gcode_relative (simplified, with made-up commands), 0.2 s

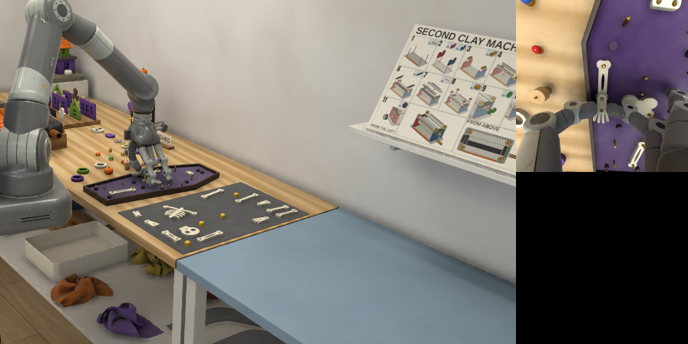R 487 271 25, 0 0 -100, 24 -97 0, 13, tips 0 -19 158, 30 111 167, 0 17 160, -30 110 168. Base. Camera -275 -1666 786, 50 80 -34, 86 -51 7

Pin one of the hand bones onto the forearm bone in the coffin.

G91 G1 X-0.1 Y-0.1 Z1.1 A0.0 B0.0 C0.0 S15.1
M100 (thumb) 0.0 -3.0 1.0
M100 (middle) 0.0 4.0 1.0
